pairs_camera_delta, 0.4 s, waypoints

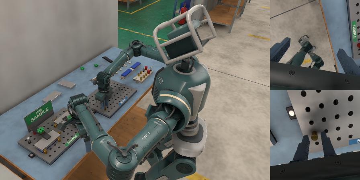R -187 98 1341, -5 80 60, 52 -50 70, 28. L -222 215 945, -4 80 60, -46 -55 70, 110. Base. Camera 941, 5 -80 -60

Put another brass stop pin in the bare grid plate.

R: position x=+80 y=-93 z=+79 | L: position x=+0 y=+0 z=+0 rotation rx=+0.0 ry=+0.1 rz=+0.0 | base forward=+0 left=+0 turn_left=+0.0
